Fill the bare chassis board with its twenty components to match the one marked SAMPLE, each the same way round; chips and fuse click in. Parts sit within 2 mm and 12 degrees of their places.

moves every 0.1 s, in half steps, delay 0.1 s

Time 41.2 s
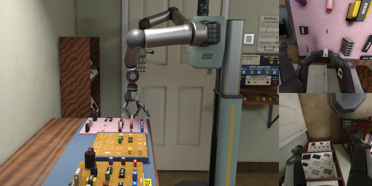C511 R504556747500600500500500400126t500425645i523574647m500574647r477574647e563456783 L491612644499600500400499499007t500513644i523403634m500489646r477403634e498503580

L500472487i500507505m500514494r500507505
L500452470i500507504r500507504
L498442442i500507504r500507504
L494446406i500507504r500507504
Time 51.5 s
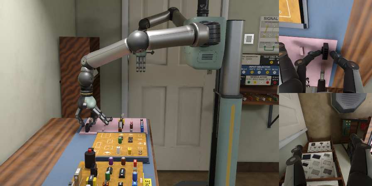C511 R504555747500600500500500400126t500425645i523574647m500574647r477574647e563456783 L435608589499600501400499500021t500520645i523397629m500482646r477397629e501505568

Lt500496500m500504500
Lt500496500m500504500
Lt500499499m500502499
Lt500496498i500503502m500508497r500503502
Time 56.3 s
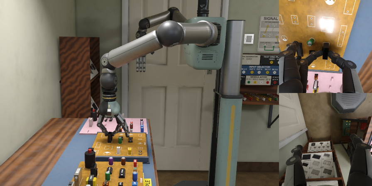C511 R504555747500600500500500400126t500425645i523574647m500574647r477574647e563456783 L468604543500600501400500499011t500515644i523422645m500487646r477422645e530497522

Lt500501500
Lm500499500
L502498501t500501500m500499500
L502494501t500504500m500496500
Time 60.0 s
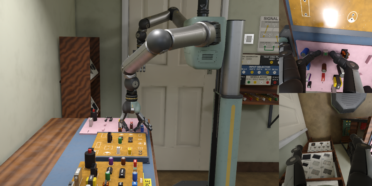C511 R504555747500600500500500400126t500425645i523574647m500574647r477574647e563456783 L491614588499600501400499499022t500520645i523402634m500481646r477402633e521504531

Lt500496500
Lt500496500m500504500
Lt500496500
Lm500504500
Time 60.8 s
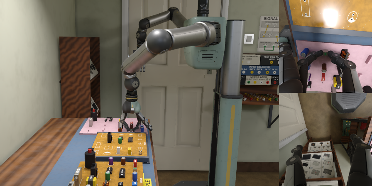C511 R504555747500600500500500400126t500425645i523574647m500574647r477574647e563456783 L491614588499600501400499499009t500514644i523403634m500487646r477401633e521504531

L501494498t500491496i500504503r500507505
L504486495i500503502r500506505
L507470486t500491497r500505503e509478488
L511458470r500505503
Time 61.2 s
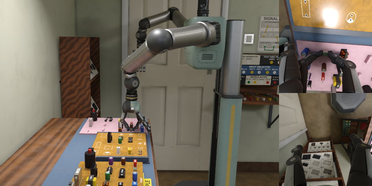C511 R504555747500600500500500400126t500425645i523574647m500574647r477574647e563456783 L491612587499600501400499499008t500513644i523412641m500488646r477409638e522502529

L518454439i500498499r500505503
L527458410501500498500r500506503
L534474391
L538492386r500504502
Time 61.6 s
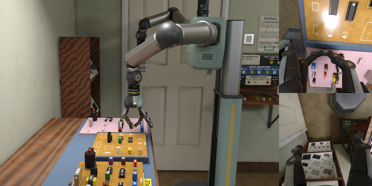C511 R504555747500600500501500400126t500425645i523574647m500574647r477574647e563456783 L495603572500600501400500499008t500513644i523411640m500488646r477416642e537497517

L534504397r500505502
L525512420
L516518451
L508520477498500499500e505502498
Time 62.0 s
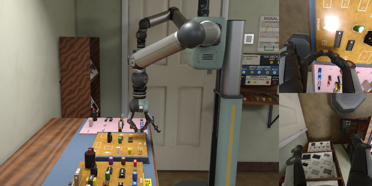C511 R504555747500600500500500400126t500425645i523574647m500574647r477574647e563456783 L502604552500600501400500499008t500513644i523411640m500488646r477421644e552498509

L502514494e493496502
L501506498
hold
hold
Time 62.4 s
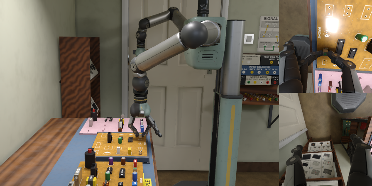C511 R504555747500600500500500400126t500425645i523574647m500574647r477574647e563456783 L502607550500600501400500499008t500513644i523411640m500488646r477421644e551498509

hold
hold
hold
L501500503
hold
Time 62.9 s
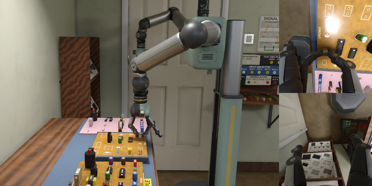C511 R504555747500600500500500400126t500425645i523574647m500574647r477574647e563456783 L502607550500600501400500499008t500513644i523411640m500488646r477421644e551498509

hold
L502498501
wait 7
L502502501
L502504501
L502504501
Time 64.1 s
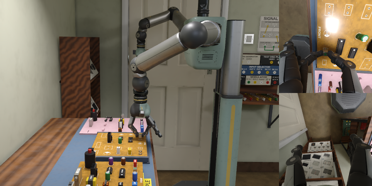C511 R504555747500600500500500400126t500425645i523574647m500574647r477574647e563456783 L502608551500600501400500499008t500513644i523411640m500488646r477421644e551498510

L502504501
L502504501
L503504499
hold
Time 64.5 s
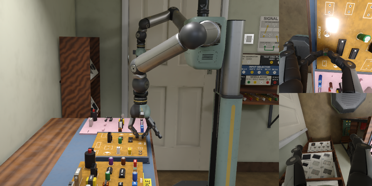C511 R504555747500600500500500400126t500425645i523574647m500574647r477574647e563456783 L502609551500600501400500499008t500513644i523411640m500488646r477421644e551499510

hold
hold
Lt500495498m500507497
L502500501t500499500m500501500
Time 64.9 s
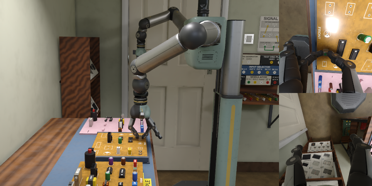C511 R504555747500600500500500400126t500425645i523574647m500574647r477574647e563456783 L502609550500600501400500499008t500513644i523411640m500488646r477421644e551499510

Lt500501500m500499500
Lt500501500
Lt500501500
L502496501t500501500m500499500
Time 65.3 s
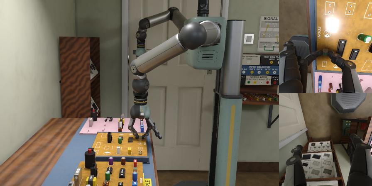C511 R504555747500600500500500400126t500425645i523574647m500574647r477574647e563456783 L502609551500600501400500499011t500515645i523411640m500486646r477421644e551499510

L502490501t500506500i500499499m500495500r500498499
L501482503t500508500i500493495m500493500r500488494
L501466513t500506500i500492494m500495500r500486492
L503450533i500492494r500487492
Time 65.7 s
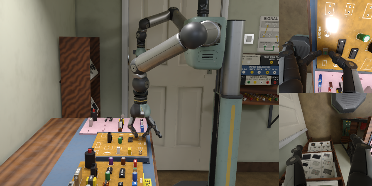C511 R504555747500600500500500400126t500425645i523574647m500574647r477574647e563456783 L502607551500600501400500499022t500520645i523407637m500481646r477414641e551498509

L506446564i500495496r500487491
L506454594r500490493
L509478614500500500500i500496496r500494495e419490540
L510504617i500496497r500497497e406498553
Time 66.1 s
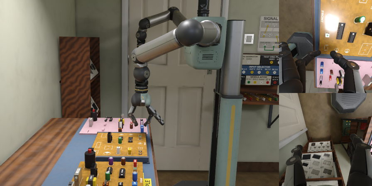C511 R504555747500600500500500400126t500425645i523574647m500574647r477574647e563456783 L503596567500600501400500499025t500522645i523401632m500479646r477400631e541495514

L509532602i500496496
L508552576
L506558543i500498498
L505556517
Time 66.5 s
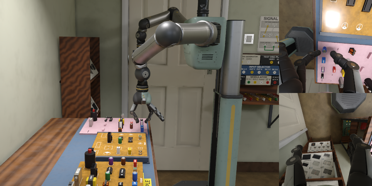C511 R503556747500600500501500400126t500425645i523574647m500574647r477574647e563456783 L505605587500600500400500499025t500522645i523398629m500479646r477398629e526501526

L503538503
L503520499
L503506499
hold
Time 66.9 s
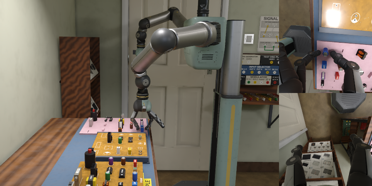C511 R504555747500600500501500400126t500425645i523574647m500574647r477574647e563456783 L505612588500600501400500499025t500522645i523397629m500479646r477398629e525504527

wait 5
Lt500499500m500501500
Lt500495500m500504500
hold
Lt500495500m500504500
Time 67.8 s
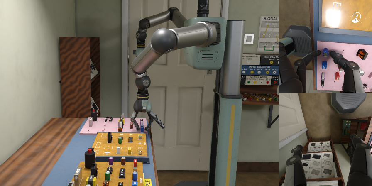C511 R504555747500600500500500400126t500425645i523574647m500574647r477574647e563456783 L505612588500600501400500499021t500520645i523397629m500481646r477398629e525504527

Lt500495500m500504500
Lm500504500
Lt500498499i500501501m500502499
Lt500494497i500504504m500510496r500504503
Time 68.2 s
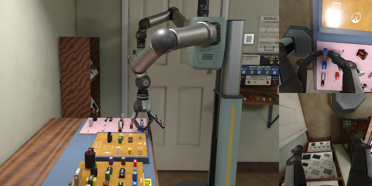C511 R504555747500600500500500400126t500425645i523574647m500574647r477574647e563456783 L505612588500600501400500499013t500516645i523397629m500485647r477398629e525504527

Lt500489495i500506505m500517492r500506505
Lt500488495i500506505m500519492r500506505
Lt500488495i500506505r500506505
L501494498i500506505r500506505
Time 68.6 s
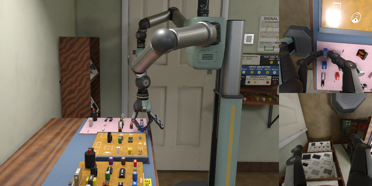C511 R504555747500600500500500400126t500425645i523574647m500574647r477574647e563456783 L505612588500600501400500499010t500515644i523403634m500487645r477403634e525504527

L501484498i500507505r500507505
L500466487r500507504
L500450470r500507504
L499444440i500504503r500507504e551462455
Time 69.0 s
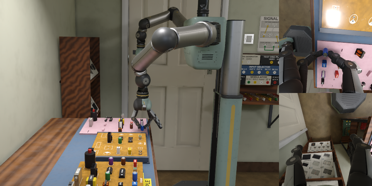C511 R504556747500600500500500400126t500425645i523574647m500574647r477574647e563456783 L505607586500600501400500499010t500515644i523410639m500486645r477412640e529500523

L496450411i500505503r500507504e571466447
L496468390i500503502r500507504e587480445
L497486380e588492452
L497496375
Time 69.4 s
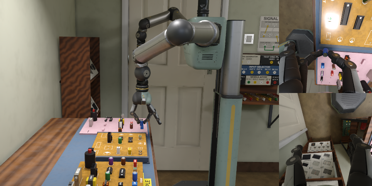C511 R504555747500600500501500400126t500425645i523574647m500574647r477574647e563456783 L504598566500600501400500499010t500514644i523414642m500487645r477420644e547495511

L494504383499500497500
L496514401
L499522423
L500526455
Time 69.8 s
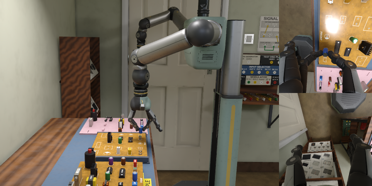C511 R504555747500600500500500400126t500425645i523574647m500574647r477574647e563456783 L502600542501600501400501499010t500514644i523414642m500487645r477421645e559497507

L501526481
L501518496
L500508500
hold
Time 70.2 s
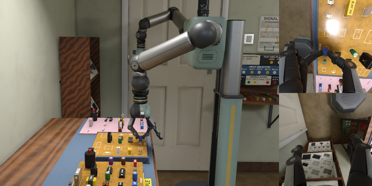C511 R504555747500600500500500400126t500425645i523574647m500574647r477574647e563456783 L502605538501600501400501499010t500514644i523414642m500487645r477421645e558498507

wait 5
L502500501
hold
L502502501
L502504501
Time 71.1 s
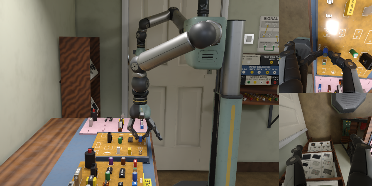C511 R504555747500600500500500400126t500425645i523574647m500574647r477574647e563456783 L502606538501600501400501499010t500514644i523414642m500487645r477421645e558498507

L504506500
L504506500
L502504501
hold
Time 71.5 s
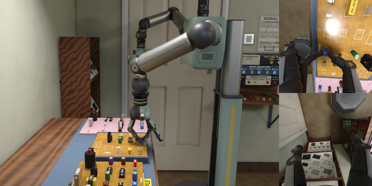C511 R504555747500600500500500400126t500425645i523574647m500574647r477574647e563456783 L502607538501600501400501499010t500515644i523414642m500487645r477421645e558498507

L502500501
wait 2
Lt500491497m500514495
L502500501t500497499m500505498
Lt500501500m500500499
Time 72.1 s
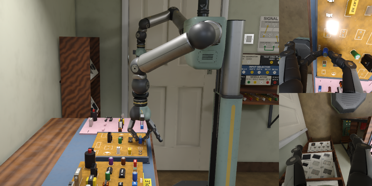C511 R504555747500600500500500400126t500425645i523574647m500574647r477574647e563456783 L502608538501600501400501499011t500515644i523414642m500486646r477421645e558498507

Lm500499500
Lt500501500
L502496501t500501500m500499500
L502490501t500503500m500497500
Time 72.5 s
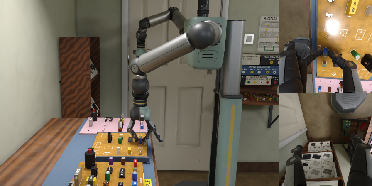C511 R504555747500600500500500400126t500425645i523574647m500574647r477574647e563456783 L502608538501600501400501499015t500517644i523414642m500484646r477421645e558498507

L501484503t500504500m500496500
L501466513t500504500i500496498m500497500r500494497
L503450531t500503500i500491494m500498500r500487492
L504446563t500502500i500489492m500498500r500486492
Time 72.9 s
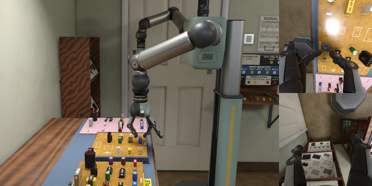C511 R504555747500600500500500400126t500425645i523574647m500574647r477574647e563456783 L502601541501600501400501499022t500521644i523410639m500481646r477416642e559497507

L504452593t500502500i500493495r500487491e457482514
L503470614500500500500i500496496r500489491e432482528
L502486627i500496496m500499501r500493494e411488538
L506494628500500500500i500494495r500491493e403494549
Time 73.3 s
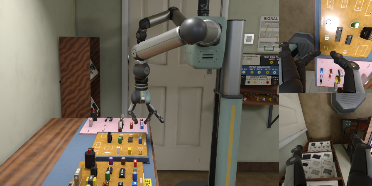C511 R504556747500600500500500400126t500425645i523574647m500574647r477574647e563456783 L503594565500600500400500499025t500522644i523403634m500479646r477404635e545494512

L507496626e402498558
L505500630502500501500r500496497e396500575
L506502628502500501500
L506510624
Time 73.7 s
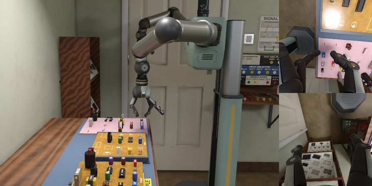C511 R504555747500600500501500400126t500425645i523574647m500574647r477574647e563456783 L504594593500600500400500499026t500522644i523397629m500479647r477397629e523494528

L506526617
L504544598r500499499
L504558570e456540573
L504560536501500503500r500498498e478536543
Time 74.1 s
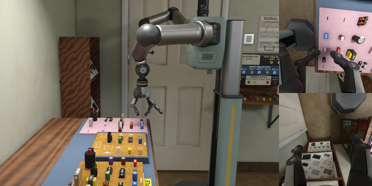C511 R504556748500600500500500400126t500425645i523574647m500574647r477574647e563456783 L505603615500600500400500499026t500522644i523398629m500479647r477399631e508501548

L504556512
L502538501
L501520498
hold
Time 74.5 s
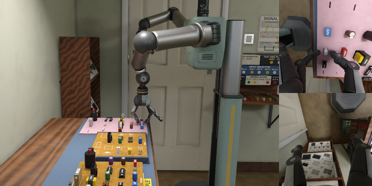C511 R504555747500600500501500400126t500425645i523574647m500574647r477574647e563456783 L505612616499600501400499499026t500522644i523398629m500479647r477399631e507507551

L503500499
hold
hold
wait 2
L501500496
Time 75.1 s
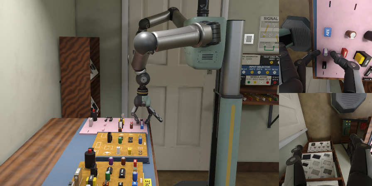C511 R504555747500600500500500400126t500425645i523574647m500574647r477574647e563456783 L505612616499600501400499499026t500522644i523398629m500479647r477399631e507507550

hold
hold
L503498499
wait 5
Lt500498501m500504500r500498498
Lt500496501m500506500
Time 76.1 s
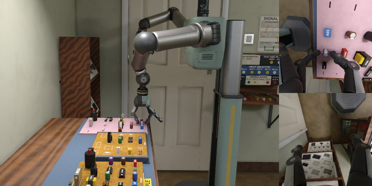C511 R504555747500600500500500400126t500425645i523574647m500574647r477574647e563456783 L505612616499600501400499499026t500522645i523398629m500479647r477399631e508507550

Lt500496500
Lt500494500m500506500
Lt500494500
Lt500497499m500505498r500498498
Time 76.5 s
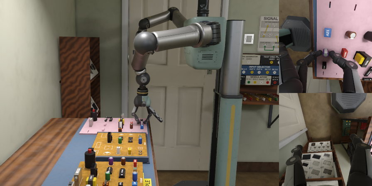C511 R504555747500600500500500400126t500425645i523574647m500574647r477574647e563456783 L505612616499600501400499499015t500518645i523398629m500485647r477400631e508507550

Lt500493497i500502502m500512495r500501500
Lt500489495i500506505m500519491r500504503
L503496497i500508506m500517492r500506504
L503492497t500488495i500507505m500518492r500505503
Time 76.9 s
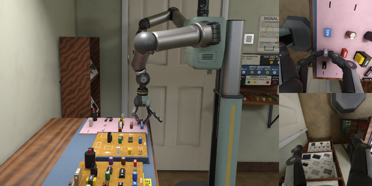C511 R504555747500600500500500400126t500425645i523574647m500574647r477574647e563456783 L505612616499600501400499499011t500516644i523401633m500487646r477406636e508507550

L500478496500494500500i500506505m500519491r500502502
L497462490500486500500t500488495i500507504
L493454478500470500500i500507504r500499499
L489456466501448498500i500507504
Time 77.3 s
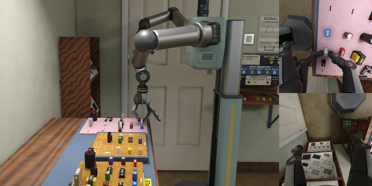C511 R504556747500600500500500400126t500425645i523574647m500574647r477574647e563456783 L505606615499600501400499491010t500515644i523411639m500487646r477410640e509503547

L484468458500432500500i500507504r500502501
L482484451498422499500i500507504r500504502e525492462
L480492450500416500500i500506503r500505503e526496463
L480498450500416500500e526496465
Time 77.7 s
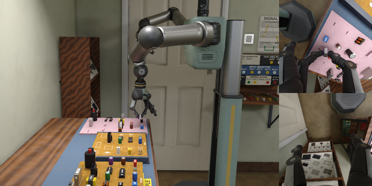C511 R504555747500600500501500400126t500425645i523574647m500574647r477574647e563456783 L501600605500600500419500442010t500515644i523419644m500487646r477414641e515500538

L482500451500416500500i500503501r500504502
L481498453500416500500
L481500453500418500500
L479498452500418500500r500502501
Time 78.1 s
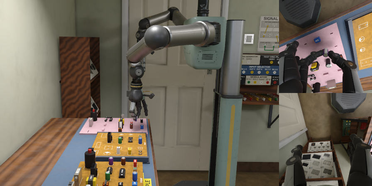C511 R504555747500600500500500400126t500425645i523574647m500574647r477574647e563456783 L496601595500600501470501405010t500515644i523422645m500487646r477418644e521501530

L481500453500416500500
L481500454500416500500e520498480
L480498456500418500500
L478498456499418502500
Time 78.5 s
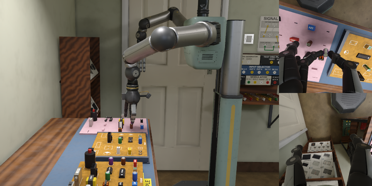C511 R504556747500600500500500400126t500425645i523574647m500574647r477574647e563457783 L491601585500600501533501406010t500515644i523422645m500487646r477419644e526502525

L479500454499416502500
L477498453502416501500
L476498455502418501500
L476500455499420502500e509498493
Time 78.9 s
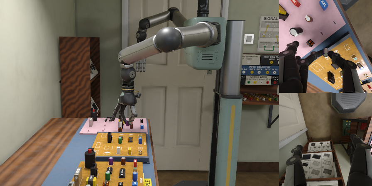C511 R504555747500600500501500400126t500425645i523574647m500574647r477574647e563457783 L486600575499600501583501444010t500515644i523422645m500487646r477420644e531503522

L479504458499424502500
L483508466500438500500
L488516474500456500500
L494520487499478502500
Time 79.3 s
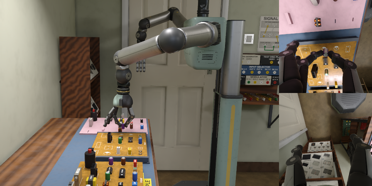C511 R504555747500600500500500400126t500425645i523574647m500574647r477574647e563457783 L481602566499600501600501493010t500515644i523422645m500487646r477420644e532504520

L500516494499490502500
L501508498
L502504501
hold
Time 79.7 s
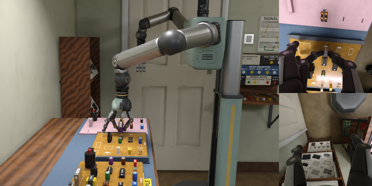C511 R504555747500600500500500400126t500425645i523574647m500574647r477574647e563457783 L480605565498600500600502501010t500515644i523422645m500487646r477420644e532505521

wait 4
L502498501
hold
hold
hold
L502498501
hold
hold
hold
L500500500
L500502500
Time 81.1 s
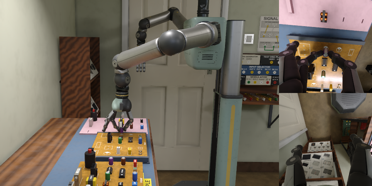C511 R504555747500600500500500400126t500425645i523574647m500574647r477574647e563457783 L480605565498600500600502501010t500515644i523422645m500487646r477420644e532505521

L502504501
L502506501
L502506501
hold
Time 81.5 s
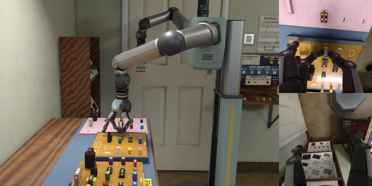C511 R504555747500600500500500400126t500425645i523574647m500574647r477574647e563457783 L480607566498600500600502501010t500515644i523422645m500487646r477420644e532506521

L503502499500498500500
hold
hold
hold
